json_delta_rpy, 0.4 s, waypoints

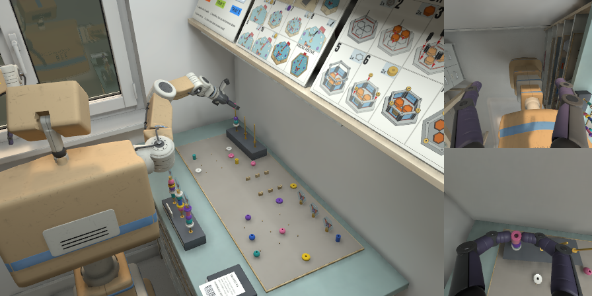R 461 -769 186, 8 -75 -66, -99 -10 0, 12, tips 0 -18 131, 0 11 131. L 397 97 320, 0 0 -100, 0 -100 0, 126, tips 0 75 146, 0 -74 147. Base. Camera -953 -87 1001, 77 -32 -56, -42 -91 -5

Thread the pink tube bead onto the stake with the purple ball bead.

{"right": {"position": {"x": -0.4, "y": -4.7, "z": -31.7}, "rotation": {"roll": -0.1, "pitch": -0.1, "yaw": 0.1}, "grip": 0.07, "thumb": {"thumb_x": 0.0, "thumb_y": 2.0, "thumb_z": -0.7}, "index": {"index_x": 0.0, "index_y": -2.6, "index_z": -1.1}}, "left": {"position": {"x": 0.1, "y": 1.0, "z": -0.1}, "rotation": {"roll": 0.0, "pitch": 0.1, "yaw": 0.0}}}
